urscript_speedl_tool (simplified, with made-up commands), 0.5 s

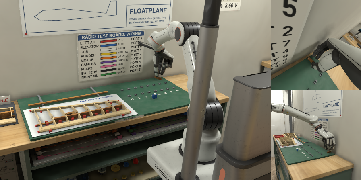R 177 610 1713, -4 100 6, 52 -3 85, 24, tips 21 44 177, 34 89 178, 9 89 178, -14 57 94, -31 55 85. Camera 669, 2 40 92, 100 -4 0

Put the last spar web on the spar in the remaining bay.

speedl(in_tool([-0.002, 0.005, 0.028, 0.02, 0.01, 0.02]), a=5)
rq_move(203)
set_thumb([0.000, 0.000, 0.000])
set_index([0.000, 0.000, 0.000])
set_middle([0.000, 0.000, 0.000])
set_ring([0.000, 0.000, 0.000])
set_little([0.000, 0.000, 0.000])
